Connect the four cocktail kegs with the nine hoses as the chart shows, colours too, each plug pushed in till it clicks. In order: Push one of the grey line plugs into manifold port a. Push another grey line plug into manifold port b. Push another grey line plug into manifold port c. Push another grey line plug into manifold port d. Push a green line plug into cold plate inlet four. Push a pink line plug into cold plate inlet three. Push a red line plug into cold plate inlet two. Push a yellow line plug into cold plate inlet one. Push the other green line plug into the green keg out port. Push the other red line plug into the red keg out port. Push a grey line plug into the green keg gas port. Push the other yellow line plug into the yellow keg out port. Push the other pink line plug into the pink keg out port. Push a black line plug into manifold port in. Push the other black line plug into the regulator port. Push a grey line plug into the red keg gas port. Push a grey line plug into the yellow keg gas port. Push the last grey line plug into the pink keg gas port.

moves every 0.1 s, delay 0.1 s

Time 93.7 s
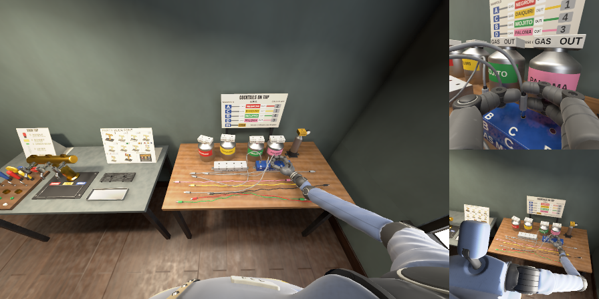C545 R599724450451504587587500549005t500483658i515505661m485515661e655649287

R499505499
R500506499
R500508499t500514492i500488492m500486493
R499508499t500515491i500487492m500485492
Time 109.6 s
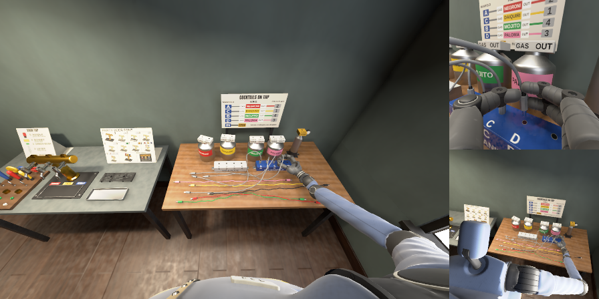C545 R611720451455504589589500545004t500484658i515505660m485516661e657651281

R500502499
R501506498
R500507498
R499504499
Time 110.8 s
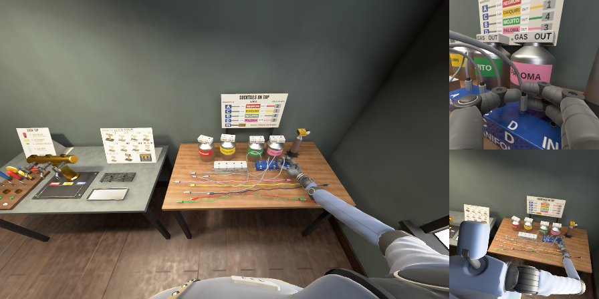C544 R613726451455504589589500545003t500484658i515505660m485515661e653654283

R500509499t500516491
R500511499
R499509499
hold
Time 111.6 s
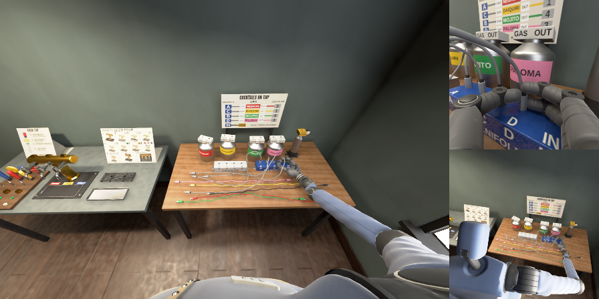C544 R613728451455504589589500545003t500484658i515505660m485515661e652655284

hold
R500499498t500514492i500489492m500487492
Rt500505497i500501497m500496496
R500499498t500494502i500515500m500506499
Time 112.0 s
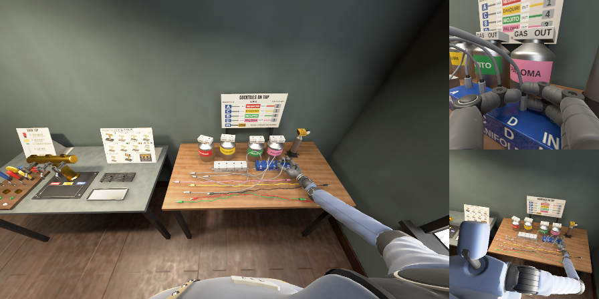C544 R613728451455504589589500545003t500484658i515505660m485515661e652655283

R501498496t500490502i500513499m500509499e500499503
R505496488t500489503i500517500m500510500e506496495
R510493479t500493500i500511500m500507500e512494486
R514490467t500498499i500506500m500502500e518491476
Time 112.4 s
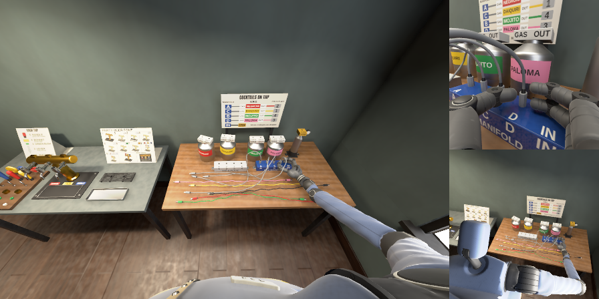C545 R615728447455504589589500545025t500474660i515521660m485523660e654653281

R518488459i500501500e522488470
R521488454e524485467
R521486454t500501500e524482468
R520478457e526477469
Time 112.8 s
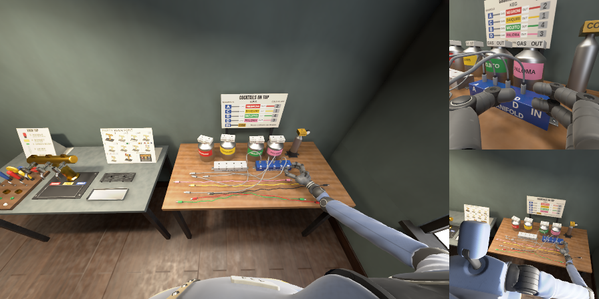C544 R622724432456504589590500544028t500474658i515525660m485524660e665647268

R518467463e527471472
R512457472e527465478
R506451480502498499500e526461486
R496449487504492493500
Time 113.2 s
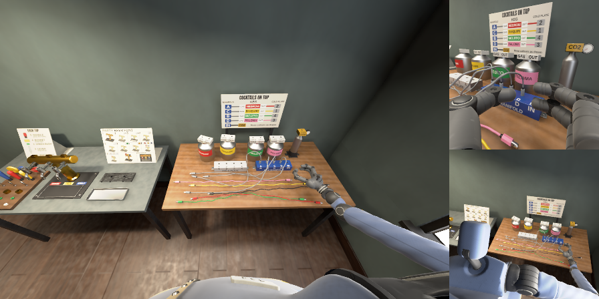C544 R630709416456504589590500544027t500474659i515524660m485524660e678632255

R484452491507487486500
R468464496510483483500
R455479498511481482500
R449491500512480481500
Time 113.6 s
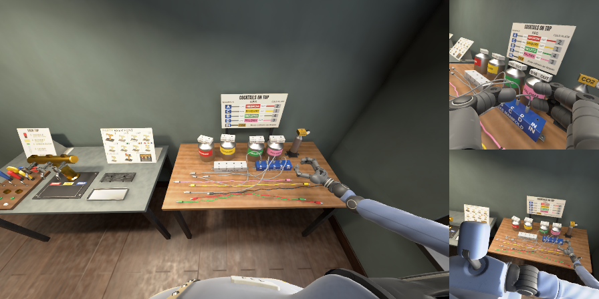C544 R620692412440506580577477559027t500475659i515524660m485524660e687614256

R448498501512480481500
R446503501513479481500e493501532
R447505501514479482500e490505534
R448506500515479482500e489507532
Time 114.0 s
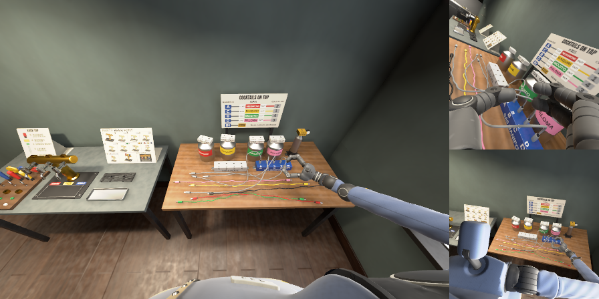C544 R597692412422511562547446570027t500475659i515524660m485524660e686613267

R447507497515479483500e487511530
R447505496516479483500e486509532
R446505495516479483500e486502537
R446506494516480484500e486498540
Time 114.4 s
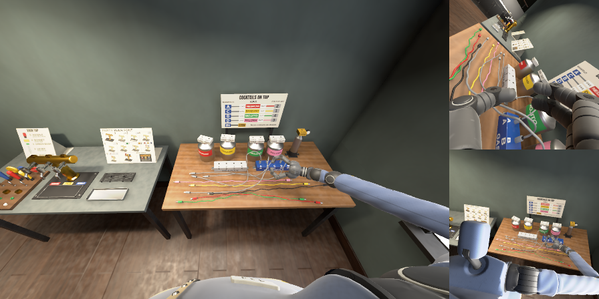C544 R578696410412518543516425564027t500475659i515524660m485524660e681617279

R446506493517481484500
R446506491517482484500
R446505490517483484500
R446505489517484484500
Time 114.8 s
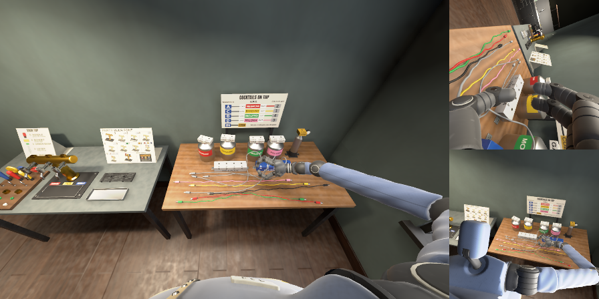C545 R555699407408530524482411542027t500475659i515524660m485524660e675616294

R447505488517486484500
R447506487517487484500e483498530
R446506486518488484500e482499530
R446505487518488483500
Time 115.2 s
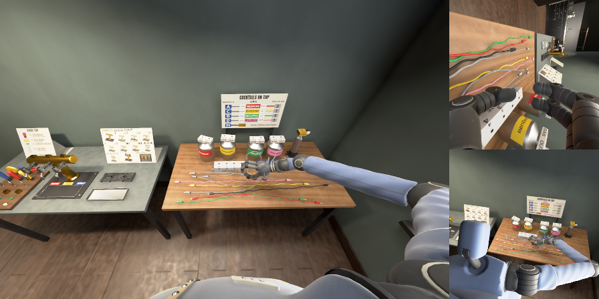C545 R529704401413548515453412507027t500475659i515524660m485524660e668616306

R446506485518489482500
R446505485519490481500
R446506484519489480500e470505533
R446506484518488479500e463504539
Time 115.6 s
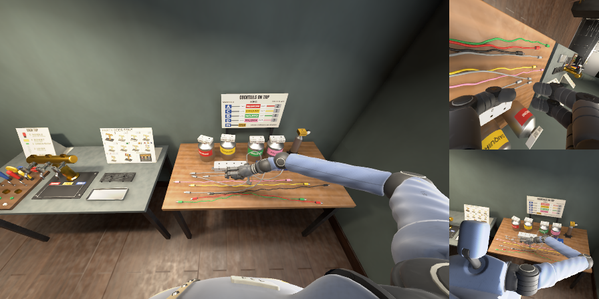C545 R509707395424563517435427478027t500475659i515524660m485524660e659618319

R446506484517488479500e456504542
R447505484516487478500e448503545
R449505484514486477500e439501547
R452505484511485478500e434497547
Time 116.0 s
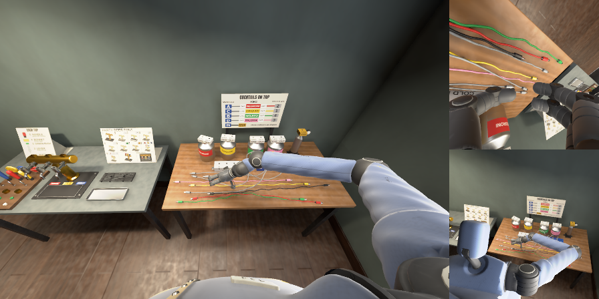C545 R487710389442578523425459448027t500475659i515524660m485524660e640620337

R455505485509485480500e431493545
R458505486507485481500e428491541
R459505485505485481500e424488538
R460505485503484481500
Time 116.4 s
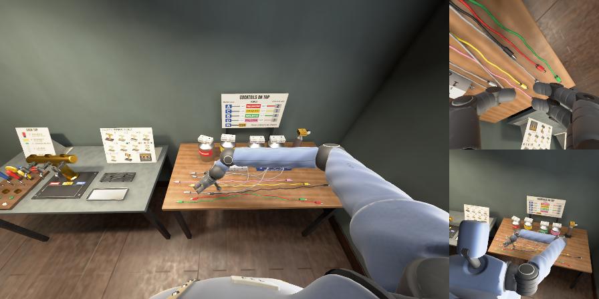C545 R466714381463590525434493425027t500475659i515524660m485524660e611618355

R460505485501483482500
R459505485499482483500
R458506484497481483500
R457509484495480484500
